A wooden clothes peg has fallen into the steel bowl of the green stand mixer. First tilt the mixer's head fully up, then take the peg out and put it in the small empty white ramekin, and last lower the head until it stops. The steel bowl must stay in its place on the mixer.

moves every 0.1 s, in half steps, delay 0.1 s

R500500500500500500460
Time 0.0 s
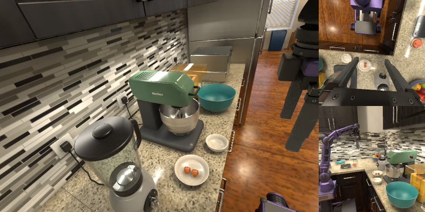C533 R555557302501600500452500412080e634529287

R496504515496506505460
R491510539491518516460
R491514556490526522470
R490514558489526524500
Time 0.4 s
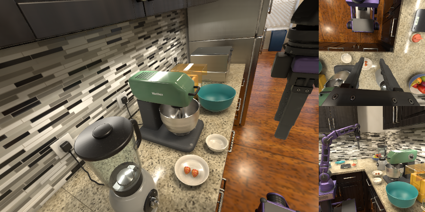C533 R553559308493600496445493417041e636528287

R488514559489526524500
R488512559489526524500
R488512559489526524500
R487512561489526524500
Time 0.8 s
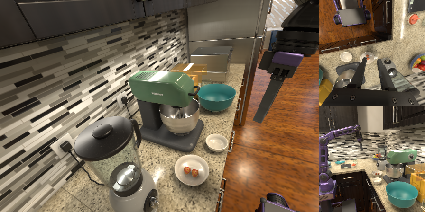C533 R551562322472596491432474432032e642528287

R487514561489526524500
R488512559489526524500
R490512559489528524500
R489512561489528524500
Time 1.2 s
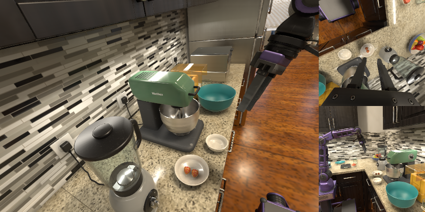C533 R548564333456589490426458447032e644527286

R489512561489526524500
R489512563489526524500
R491512564489526524500
R489512561489526524500
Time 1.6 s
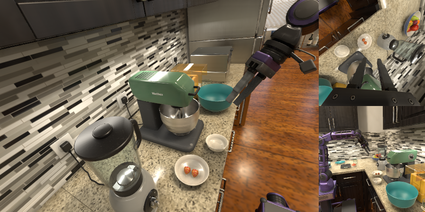C533 R546567347439579494427441466032e645527287

R491510562489526524500
R489510563489526524500
R491510564489528524500
R491510564489528524500
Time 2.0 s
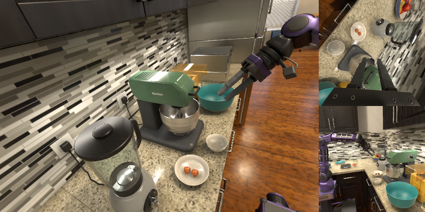C533 R544570362424565502435425488032e645528289

R493510564489526524500
R493512564489526524500
R491510562489526524500
R493510562490526522500
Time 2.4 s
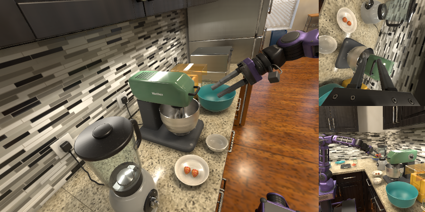C533 R542572376415551513449414506032e643528293

R494510561490524522500
R493506554492522521500
R495506540494516515500
R499504518498508508500
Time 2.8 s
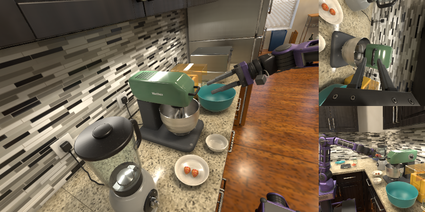C533 R541574387412541523462409518032e641529296

hold
hold
R496500499
R482506505503500505500
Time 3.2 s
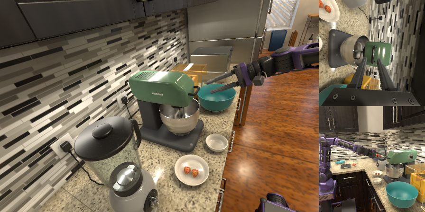C533 R541574388412540525465409519032e640529297

R464512511506500510500
R453516514506500510500
R453516514506500510500
R460512510504500507500
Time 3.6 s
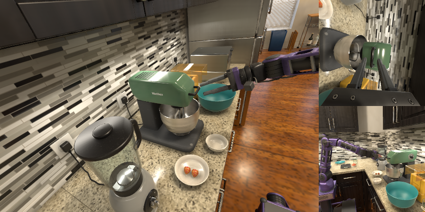C533 R532577391409532526471406516032e636531303

R473508507
R487504503
hold
hold
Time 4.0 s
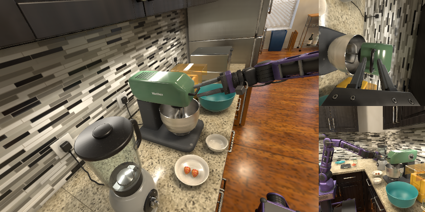C533 R528578391409531527472405515032e633532305

R500500500499500502468
hold
R500500500500500500500
hold
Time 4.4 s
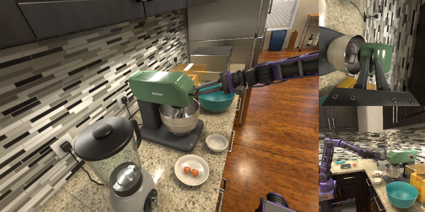C533 R528578392408530527473405515011e633532305

hold
hold
R500496500
R498482501499500502500
R493462504501502502500
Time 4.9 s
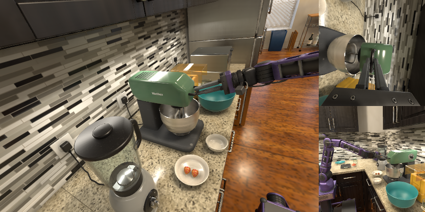C533 R528578392409531527472405515011e633532305

R485432508502504507500
R475408514504504509500
R468400518506506510500
R463404521506508510500
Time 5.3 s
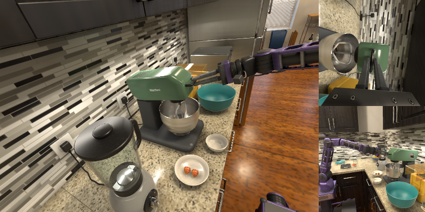C533 R524563394409528529475404513011e633532304

R458408524506510510500
R453410527506510508500
R448414531506510508500
R443418532506510510500
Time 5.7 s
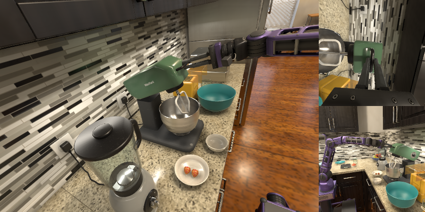C533 R515545399410523536479403511011e627534307

R440422535508510508500
R438428537508510508500
R437436539508510508500
R442446536506508508500
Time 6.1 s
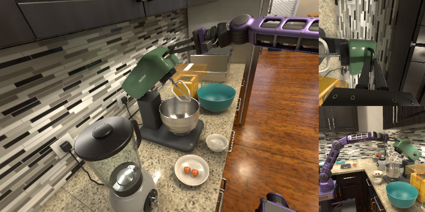C533 R504533405412519543484402510011e618539312

R457460528507506506500
R472474517505504504500
R487484511
R495490505504500501511
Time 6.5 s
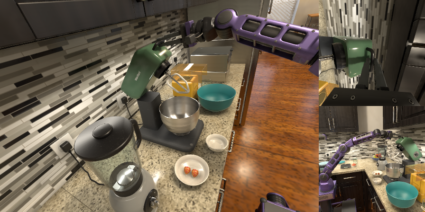C533 R495526410413516547487401508011e606548319

hold
hold
hold
R504500499
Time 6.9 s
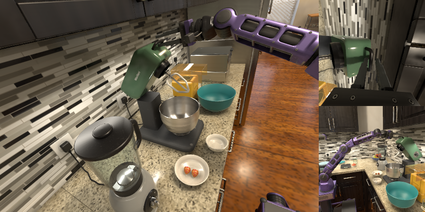C533 R495525410413514547487401507022e605550320

R527498487
R554498471500502500510
R574510456497502497500
R581534454492500492500
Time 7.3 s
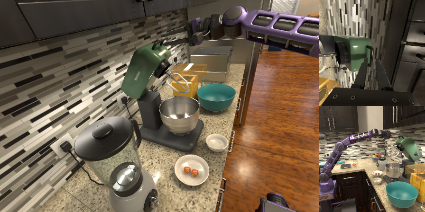C533 R505525405414515548487401508032e616539310

R578552459489500489500
R566560462487500486500
R547552471491500487500
R534536482494500492500
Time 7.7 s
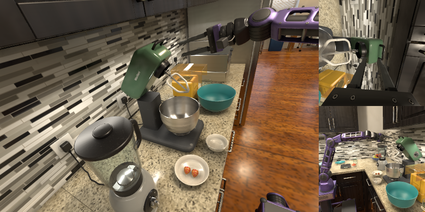C533 R518535397415524547480403514032e627532302

R517520492495500495500
hold
hold
hold
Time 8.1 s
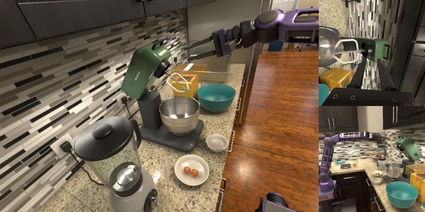C533 R521539396416528546477404516032e631531299

R510524501494498498500
R518554501488496497500
R528578504484494498500
R532596505480492497500
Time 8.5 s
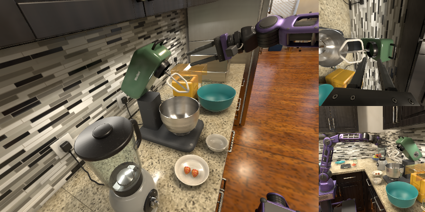C533 R525549396415532542475406523032e633531299

R534604511476490496500
R527606514476490497500
R519604520477490500500
R512600524477492500500
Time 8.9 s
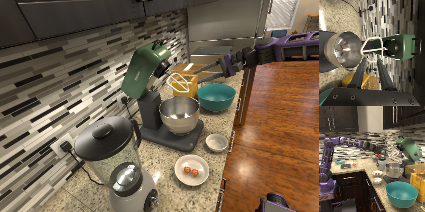C533 R531571399413540530472411537032e631532305

R497590532477492502500
R482578535478492504500
R462564539479494507500
R444548537481496507500
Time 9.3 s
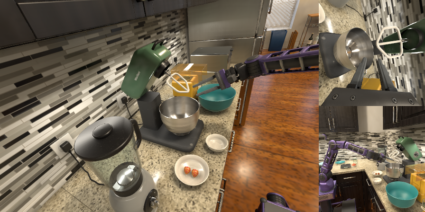C533 R527588406411541518472418549032e624540319

R429536532483496508500
R424528529485498508500
R419526521485502508500
R418526511488506507500
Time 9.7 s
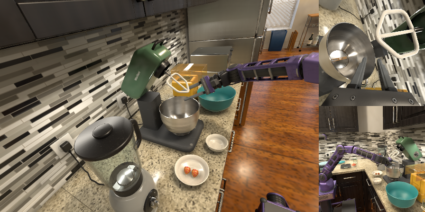C533 R511595412408538512476423559032e614551331

R421530493490510506500
R431536481491514502500
R443544474488522497500
R456548478485530494500e466498464
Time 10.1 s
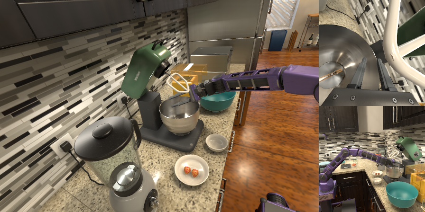C533 R496603409409538519483428567032e606556330

R473542486484532491500e467496462
R485536494484532491500
R494528498484532491500
R499522496482532491500
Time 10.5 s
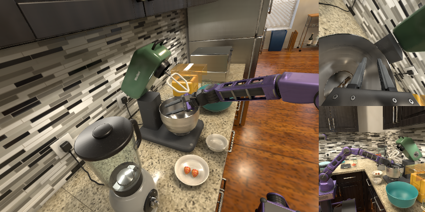C533 R492611407417545532495436577032e601555324

R505516497481532493500
R507514498481534493500
R510518503481534493500
R509520505479532494500
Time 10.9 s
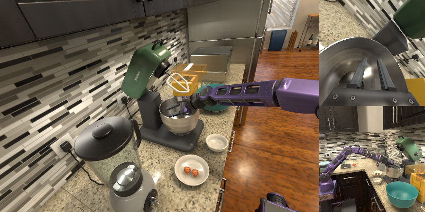C533 R493614407429555544511447584032e594555315

R513522512476530496500
R512524509476530496500
R514528508476530496500
R514530502476530496500
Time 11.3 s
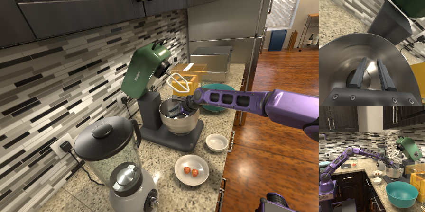C533 R496619409442565549528460587032e585561308

R517530498474530495500
R518530495474528495500
R518528495476528496500
R517526492478526496500
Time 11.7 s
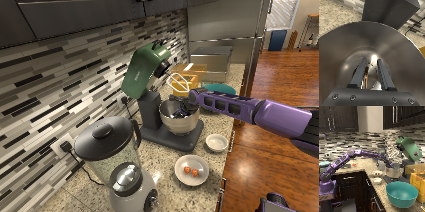C533 R500625409455576547546475585032e579568307

R512520493485520496500
R509514496488514497500
R505508497
hold
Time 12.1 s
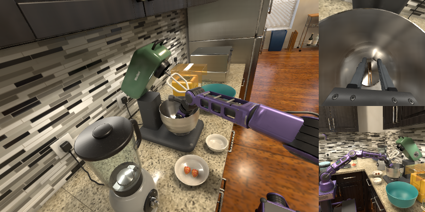C533 R502629407463582544557483580032e577572308

R500500500
hold
R500502500498500499500
R505510497495502496500
R510520494489506495500
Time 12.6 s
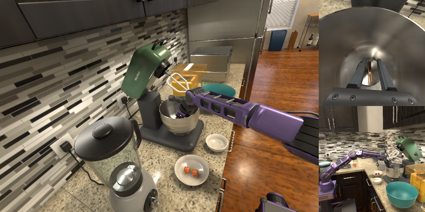C533 R502629407464583543557483580032e577573308

R512524493486506492500
R512524493486506492500
R510522494487506494500
R508516494491504495500
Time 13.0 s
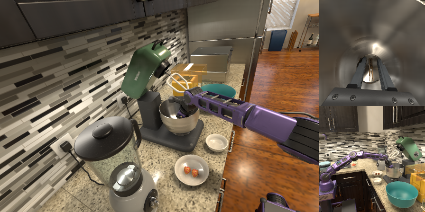C533 R505635406470588536560488579032e576576312

R505508497
hold
R500500500500500500468
hold
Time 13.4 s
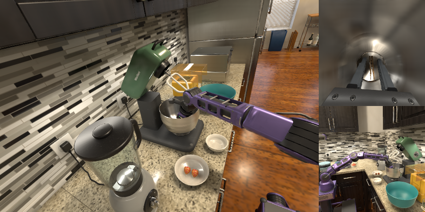C533 R506636405472590534561489579032e576577313

hold
hold
R499498502
R493488504505498504500
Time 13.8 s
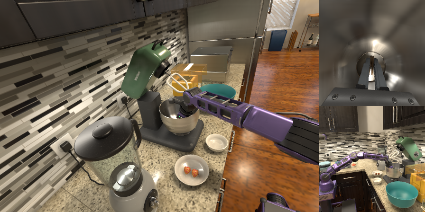C533 R506636405472590534561489579011e576577313

R488476507512494508500
R481464509522488510500
R480460513526482509500
R480464513528476505500
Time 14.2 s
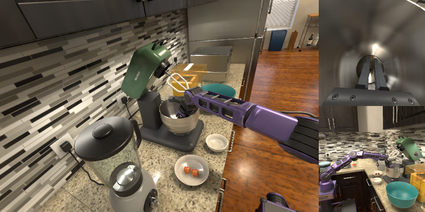C533 R502630407464584542556483581011e577572308

R482468514528474505500
R483474510526472505500e511478491
R486474506524470503500e515478498
R486474505525470501500e520472503
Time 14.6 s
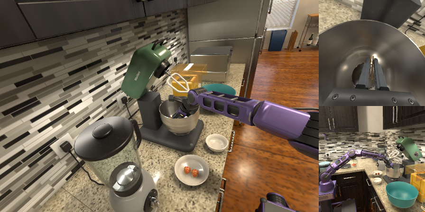C533 R499624409454574549542470586011e579569307

R489474501524472503500
R491476495524470503500
R491476493523470500500
R492476492520468501500
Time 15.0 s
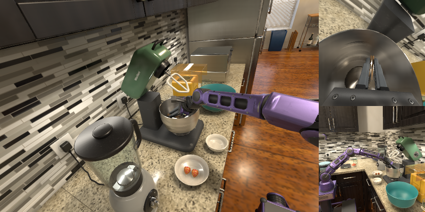C533 R497619409442565550524455586011e585562308

R492480492520468501500
R495482495520466503500
R491486493518464503500
R495488496515464504500
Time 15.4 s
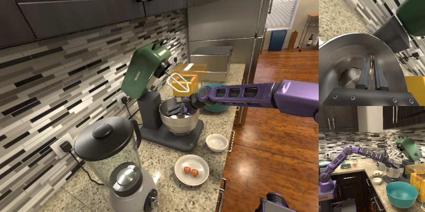C533 R495615408430557544504443582011e593555314

R495486496515464506500
R498480499514466508500
R498476499514466508500
R502470501514464510500
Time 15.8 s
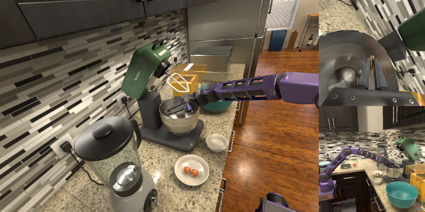C533 R494611407417548528485433572011e602555326

R513462506509464511500
R534454511505468512500
R552450514499474510500
R567448512494480507500
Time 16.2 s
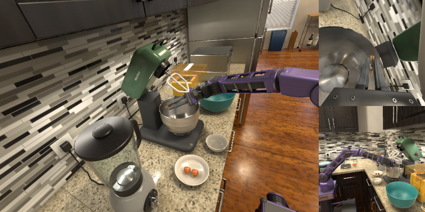C533 R497604408410541512475427564011e606557332

R572450501494486500500
R575458485491492493500
R576466473491498489500
R575476462488506482500
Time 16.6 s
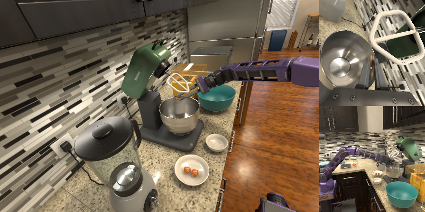C533 R514592408409541499468431565011e617550331

R574486456487512473500
R566500450485514471500
R560512448484514469500
R552522446482514468500
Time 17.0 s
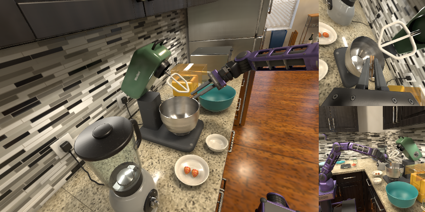C533 R529590398418557502463444574011e623539318

R543530448479516469500
R535540449479516471500
R528550452479514471500
R521560454477514471500
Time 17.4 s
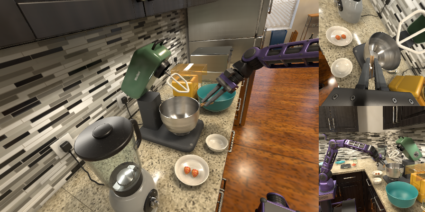C533 R538597387432574501462464585011e625536310

R514566456477514471500
R510570457476514473500
R507574460478514473500e466512497
R506586464480512476500
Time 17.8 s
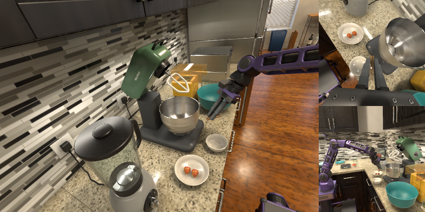C533 R541609378446584495466484593011e622536309

R502590469482510481500
R502576484491506489500
R500556492497502495500
R501528498
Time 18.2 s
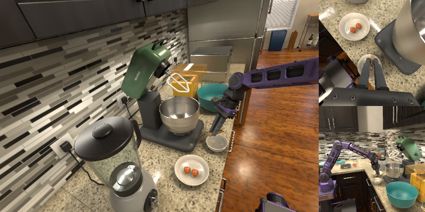C533 R542629372459590488472500596011e614540311

R500510500
hold
hold
R502518501
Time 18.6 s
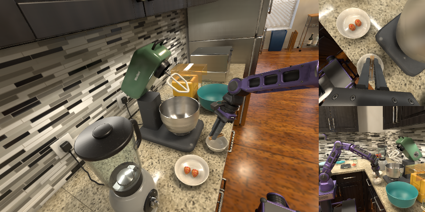C533 R542631372459590488472500596011e613540311

R504536499499500502500
R502546499
R502544499
R500536500
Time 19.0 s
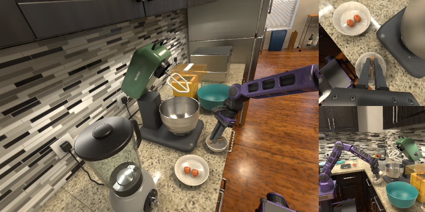C533 R543639372458590487472500596011e612542313

R502524501502500501512
R500512500
hold
R500502500
